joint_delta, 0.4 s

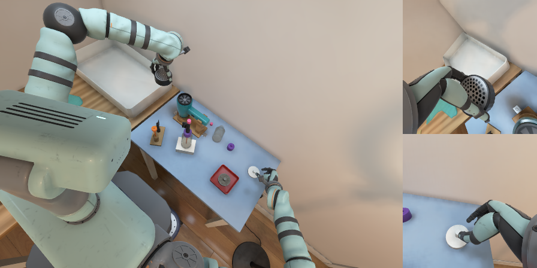R joints 50 81 -65 99 -131 22 -102, 559 -325 56, 17 55 -82, 95 -30 0, 15, tips 13 20 104, 13 59 105, 5 36 62. L joints 128 57 -123 87 139 -104 165, 548 273 244, 0 -17 -99, 1 -99 17, 75, tips 12 8 104, 17 -81 107, 3 -79 106. Torso joints 229. Base. Camera 128 -180 835, 45 21 -87, 61 -78 13

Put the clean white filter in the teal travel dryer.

R462443525473420509535492t500505500i500494500m500500499 L500500500501500500500485t500471503i499513502m500512500 B500500500
